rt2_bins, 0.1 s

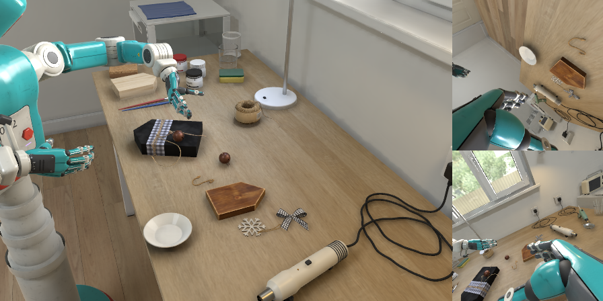R 333 -86 280, -25 93 -26, 96 22 -14, 63, tips 10 -8 81, 14 69 82, 3 70 83, -8 70 80, -19 69 68. L 410 252 216, 92 13 -37, 0 94 33, 63, tips 10 8 81, 14 -69 82, 3 -70 83, -8 -70 80, -19 -69 68. Camera 853 -563 708, -33 76 -56, 92 40 -1

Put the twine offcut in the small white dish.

0 128 128 128 128 128 128 0 128 128 128 128 128 128 128 128 128 128 128 128 128 128 128 130 125 119 100 139 140 0 128 128 128 128 128 128 128 128 128 128 128 128 128 128 128
